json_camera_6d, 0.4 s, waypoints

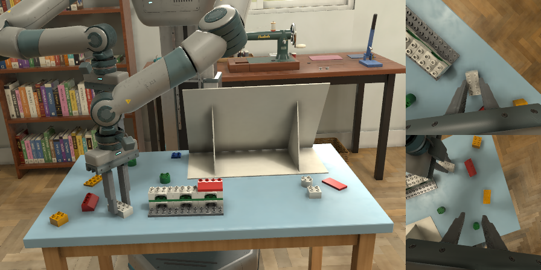R -262 -20 1191, 5 93 36, -87 -14 48, 46. L -215 181 1056, 5 93 36, -64 31 -71, 31. Base. Camera 557, -5 -93 -36
{"right": {"position": [-0.262, -0.020, 1.191], "rotation": [-0.495, 0.332, -0.803, -0.867, -0.139, 0.478], "gripper": 0.046}, "left": {"position": [-0.215, 0.181, 1.056], "rotation": [0.769, 0.190, -0.610, -0.637, 0.305, -0.708], "gripper": 0.031}, "base": [0.000, 0.000, 0.000]}

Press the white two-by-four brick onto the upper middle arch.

{"right": {"position": [-0.262, -0.020, 1.191], "rotation": [-0.495, 0.332, -0.803, -0.867, -0.139, 0.478], "gripper": 0.046}, "left": {"position": [-0.196, 0.127, 1.037], "rotation": [0.856, 0.146, -0.496, -0.515, 0.330, -0.791], "gripper": 0.000}, "base": [0.000, 0.000, 0.000]}
